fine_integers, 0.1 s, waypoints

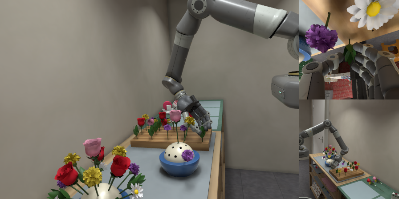R 443 -126 111, -52 25 -82, -49 -87 5, 28, tips 0 -26 176, 30 18 178, 0 26 178, -30 19 177. Base. Camera 321 837 426, 35 -92 -16, -94 -34 -9
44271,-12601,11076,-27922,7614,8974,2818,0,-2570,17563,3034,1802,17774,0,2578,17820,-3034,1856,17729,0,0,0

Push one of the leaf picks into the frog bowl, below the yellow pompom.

44265,-12526,11032,-27892,7526,9007,1138,0,-1404,17204,3034,1425,17614,0,1727,17620,-3034,1551,17585,-9,0,-1
